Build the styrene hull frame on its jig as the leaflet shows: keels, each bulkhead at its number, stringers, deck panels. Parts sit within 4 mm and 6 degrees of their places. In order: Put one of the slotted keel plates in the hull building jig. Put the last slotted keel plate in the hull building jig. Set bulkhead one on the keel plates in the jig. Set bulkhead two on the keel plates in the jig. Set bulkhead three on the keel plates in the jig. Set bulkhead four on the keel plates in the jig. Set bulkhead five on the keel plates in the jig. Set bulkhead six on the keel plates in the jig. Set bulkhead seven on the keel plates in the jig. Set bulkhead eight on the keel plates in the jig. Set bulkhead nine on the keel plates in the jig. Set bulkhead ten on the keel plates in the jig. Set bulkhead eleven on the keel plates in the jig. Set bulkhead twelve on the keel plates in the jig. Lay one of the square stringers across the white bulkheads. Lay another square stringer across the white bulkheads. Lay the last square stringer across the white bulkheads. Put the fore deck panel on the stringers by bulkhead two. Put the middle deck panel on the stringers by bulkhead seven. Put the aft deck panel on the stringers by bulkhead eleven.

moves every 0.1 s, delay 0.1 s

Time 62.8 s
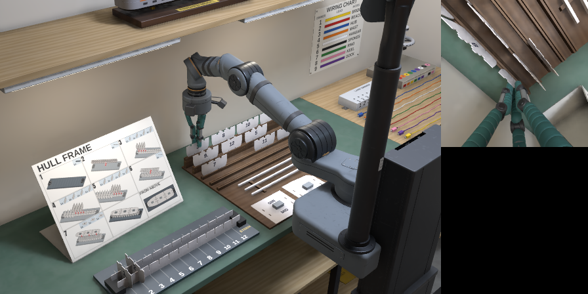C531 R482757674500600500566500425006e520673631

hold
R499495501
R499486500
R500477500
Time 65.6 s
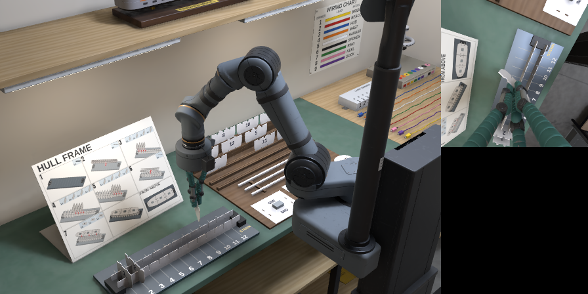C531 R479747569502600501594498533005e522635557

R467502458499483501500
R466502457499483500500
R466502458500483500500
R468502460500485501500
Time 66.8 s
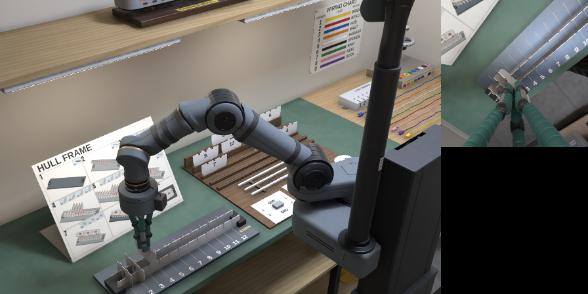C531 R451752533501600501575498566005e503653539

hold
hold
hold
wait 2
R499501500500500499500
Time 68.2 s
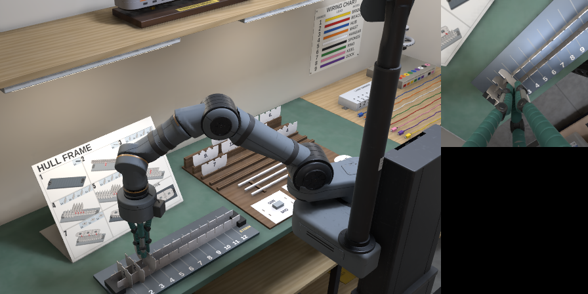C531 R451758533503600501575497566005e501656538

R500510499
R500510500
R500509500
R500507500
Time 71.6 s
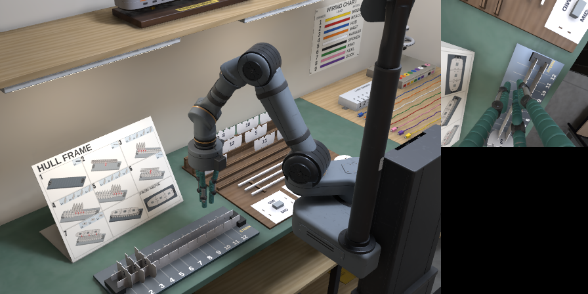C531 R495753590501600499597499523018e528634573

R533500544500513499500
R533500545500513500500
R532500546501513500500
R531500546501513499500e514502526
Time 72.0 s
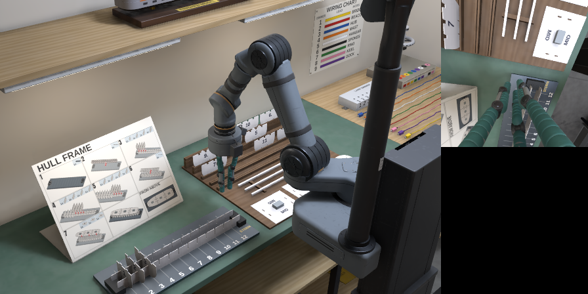C531 R511753612501600499600499501018e536633586

R530500546500513499500e513504527
R529500546500513500500
R529500548501513500500
R528500548501513500500
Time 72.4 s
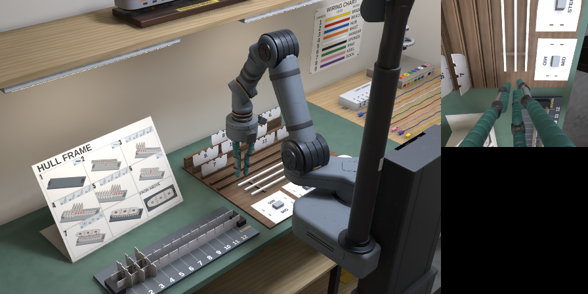C531 R524753632501600499598499481018e542635599

R527499549501513500500
R527500548501513500500
R526500549501513500500
R525500549501513500500
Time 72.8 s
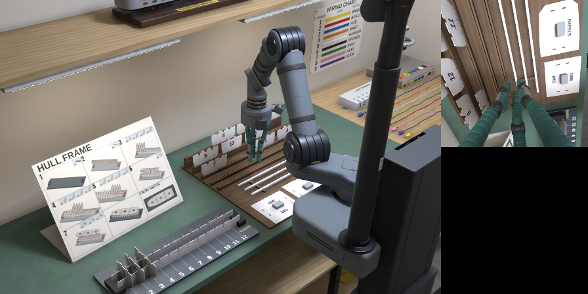C531 R536753654500600499593499462018e549638614

R525500549501513500500
R525500549501513500500
R524499550501513500500
R524499550501513500500
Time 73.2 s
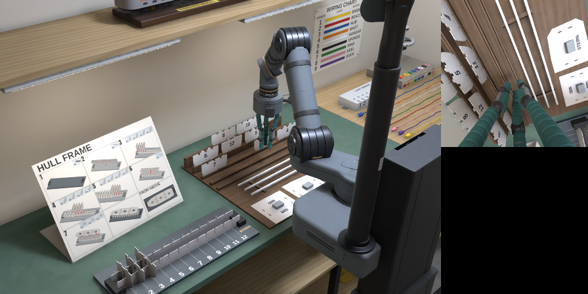C531 R545753672500600499585499447018e555644629

R525500550501513500500
R525500549501512501500
R524500549501512501500
R523500547501510500500
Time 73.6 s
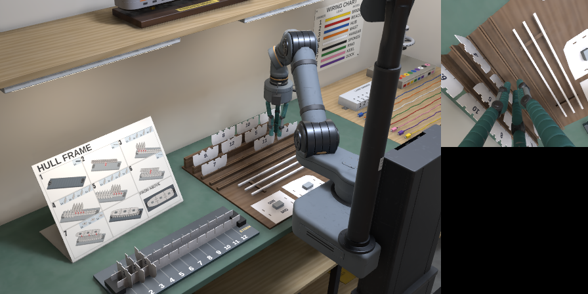C531 R557753697500600499571499430018e564654644

R521501543501507500500
R518501538
R515502532502502501500
R511505524
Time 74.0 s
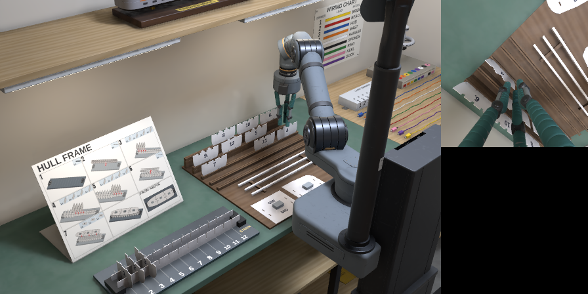C531 R564754712501600499566499425018e571666656

R507507517
R503506510
hold
R501500501
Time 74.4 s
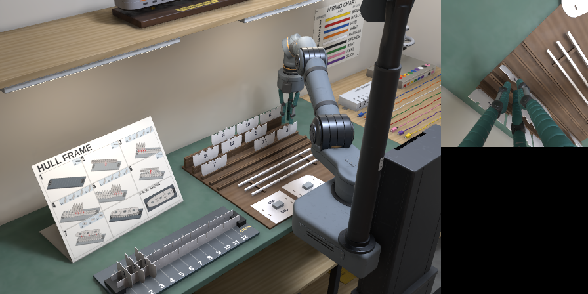C531 R567756718500600500566500425018e573671660

R500499500500500500500
hold
hold
hold
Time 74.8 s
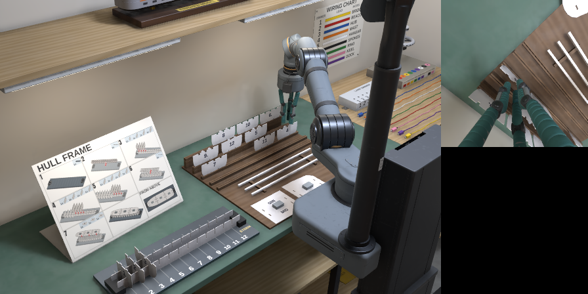C531 R567756718500600500566500425018e573672660

R500505499500500500507
R500511498
R500515499
R500516500
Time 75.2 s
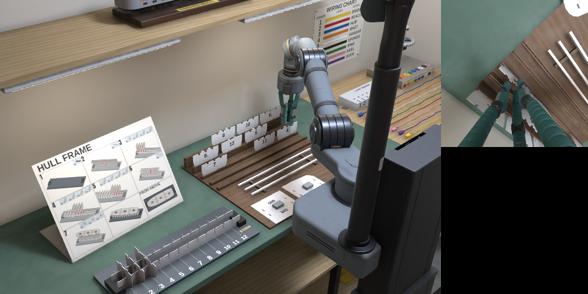C531 R567759717500600500566500425024e573673660

R500514500
R500510500
hold
hold
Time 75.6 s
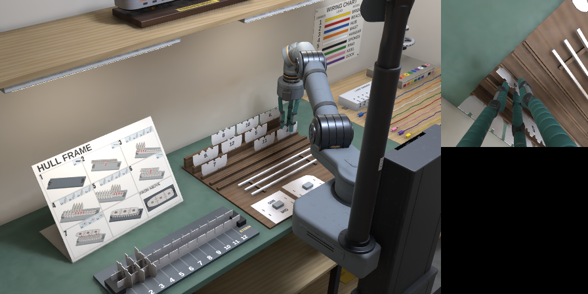C531 R567765717500600500566500425025e573675661

hold
hold
R500500500500500500475
hold
hold
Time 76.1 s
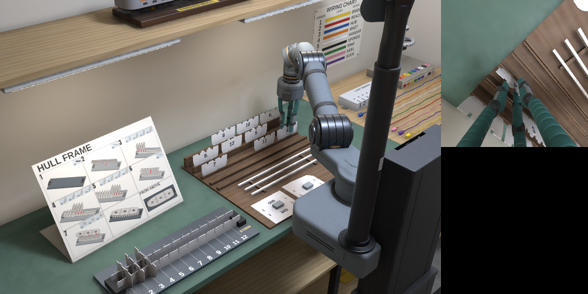C531 R567764717500600500566500425022e573675661

hold
hold
hold
hold
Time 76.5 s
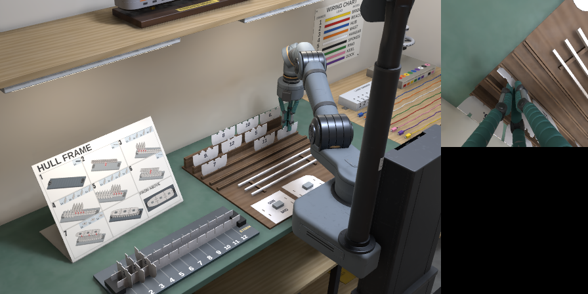C531 R567764717500600500566500425006e573675661

hold
R499496500
R499487500
R501482498e499491495
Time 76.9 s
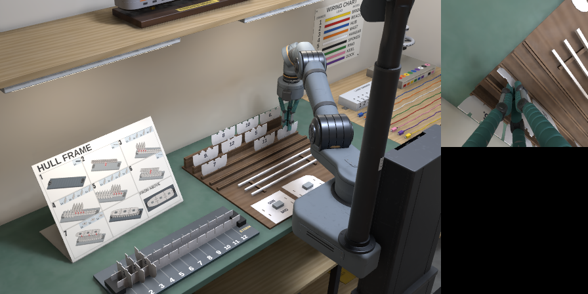C531 R567761717500600500566500425005e573673660

R505482495
R511487486
R518493475
R515497465500498500500
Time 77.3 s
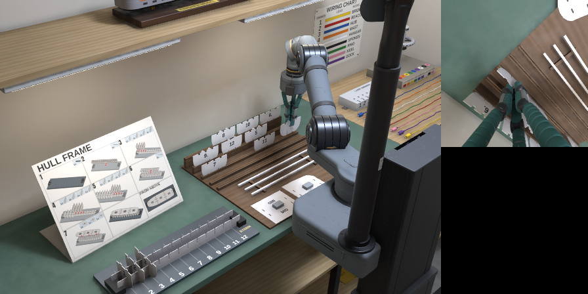C531 R573756710499600501566501425005e574664655

R502497457500496499500
R486498454499494498500
R475499454498491499500
R470499455498489499500
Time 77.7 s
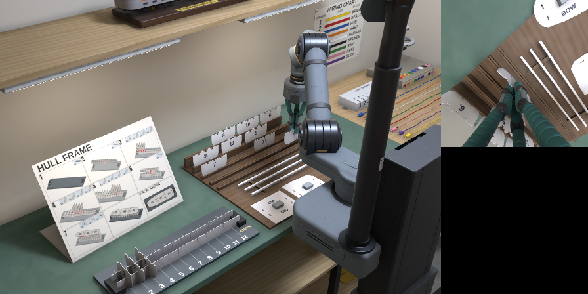C531 R568756693500600501572501431005e569651641

R469498454499488499500
R469498454499487500500e477484466
R468498454499486500500
R468498455499486499500
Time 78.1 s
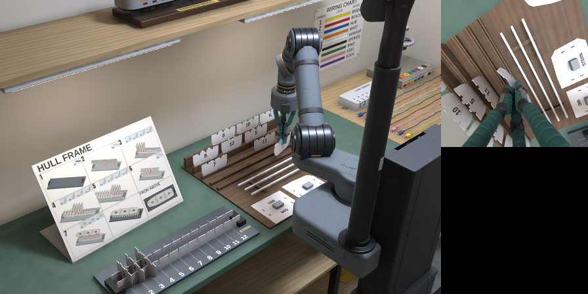C531 R554755673500600501584500446005e559643626

R469498456499487499500
R470499455499487500500
R469499455499487500500
R469498455499487500500
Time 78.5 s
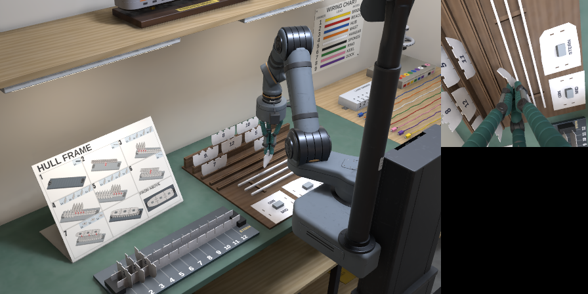C531 R541754653501600501593500464005e551637612

R469498455499487500500
R468498455499486500500
R468498455499486500500
R469498455499487500500
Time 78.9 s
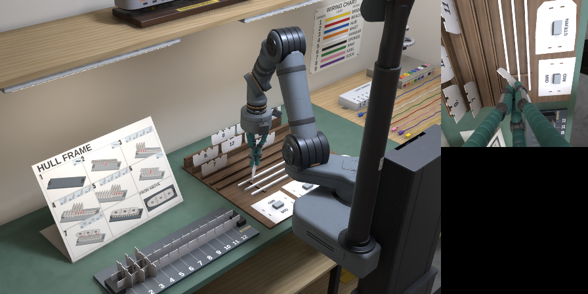C531 R528753633501600500599499484005e544634598

R469498456500487500500
R468498456500487500500
R467498456499487500500
R467498456499487500500e485500469
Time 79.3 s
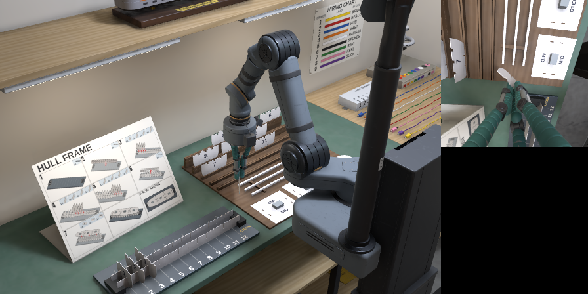C531 R512752612501600501600498507005e537632585

R468498456499487500500e485501469
R468498456500487501500
R467499456499486501500
R467499457499486500500
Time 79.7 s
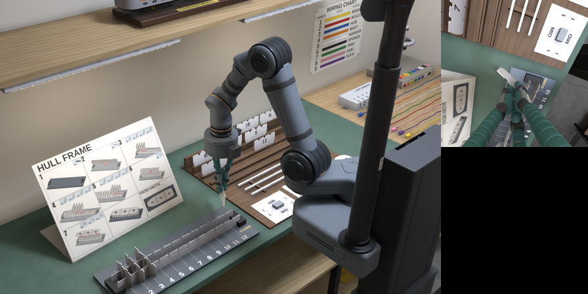C531 R500751595501600501597499524005e531633572

R467498456499487500500
R467498456500487501500
R467498456500486501500
R467498456499487500500
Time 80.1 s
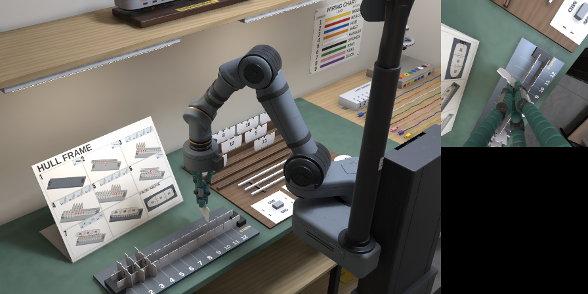C531 R486751576502600501590498543005e524635561

R467498457499487500500
R467499457499487501500
R467499457499488501500
R469498458500490501500
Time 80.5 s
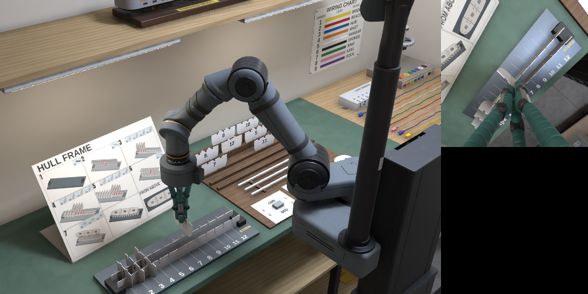C531 R470750555502600501579498561005e516639551

R471499462500493501500e485514477
R475500468499496501500e486515480
R480502473e488513485
R485504480500499501500
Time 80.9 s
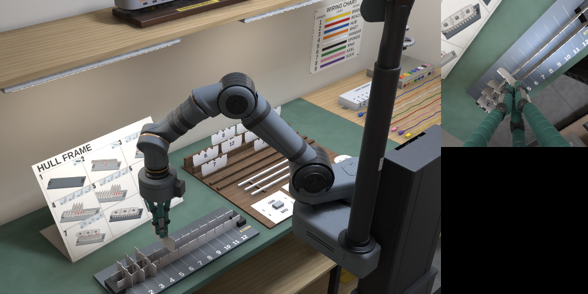C531 R460750541502600501576498565005e510645542

R489506487
R494506493
hold
hold
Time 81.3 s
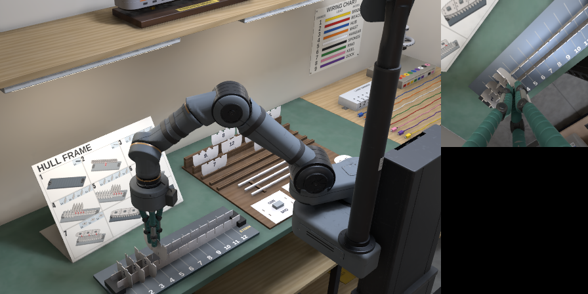C531 R458752538501600501575498566005e508648540

hold
R499500500
hold
R500500500
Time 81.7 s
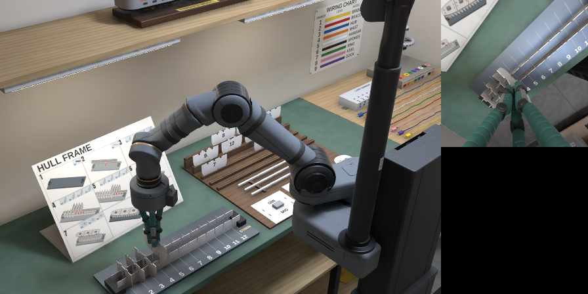C531 R457752538501600501575498566005e508648540

hold
hold
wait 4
R499501500500500499500
R498502500
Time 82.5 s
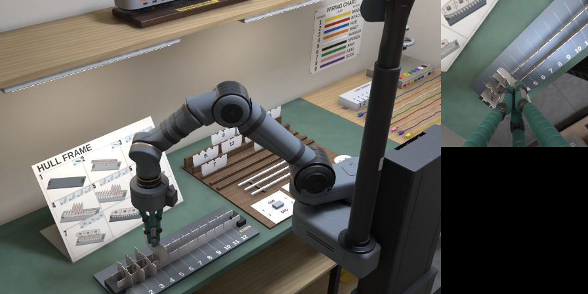C531 R458752538501600501575498566005e507648540

R499505500500500499500
R500506500
R500507500
R500509500
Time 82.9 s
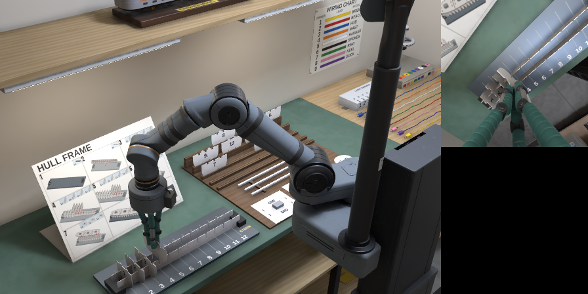C531 R457754539502600501575497566005e506650540

R500510500
R500510500
R500510500
R500510499
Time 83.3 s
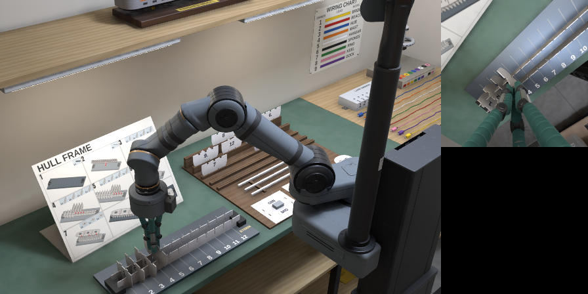C531 R457759539502600501575497566005e504652540

R500510499
R500509500
R500507500
R500504500
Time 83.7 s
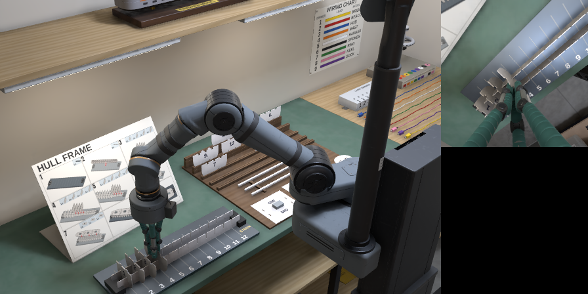C531 R457763538502600501575497566005e503654540

R500502500
hold
hold
R500501500500500500512
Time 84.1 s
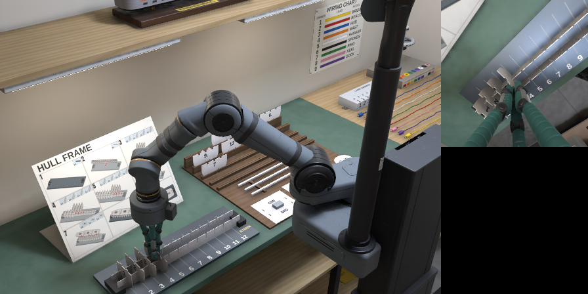C531 R457763538502600501575497566005e503654540

hold
hold
hold
R499494500
